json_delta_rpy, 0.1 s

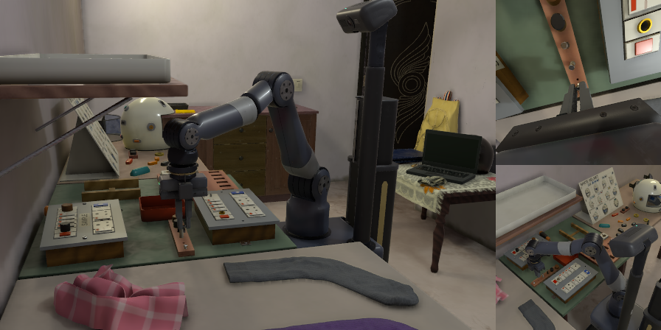R 501 275 45, 0 0 -100, -100 -4 0, 8. Base. Camera 614 1330 462, -24 -94 -25, -97 25 1

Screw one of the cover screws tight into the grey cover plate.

{"arm": {"position": {"x": -9.3, "y": -0.8, "z": 5.0}, "rotation": {"roll": 0.0, "pitch": 0.0, "yaw": 5.6}, "grip": 0.00}}
